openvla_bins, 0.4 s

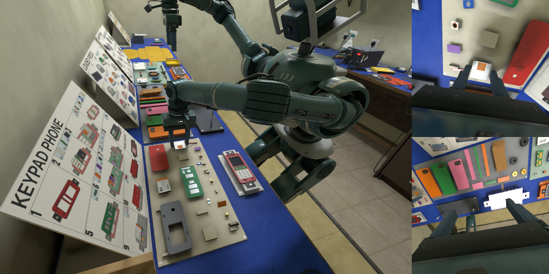R -151 -404 875, -5 80 59, -30 -58 76, 110. L -98 20 739, -6 80 60, -95 14 -28, 45. Base. Camera 480, 5 -80 -59

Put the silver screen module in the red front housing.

128 128 128 128 128 128 255 128 130 129 128 128 128 94 128 128 128
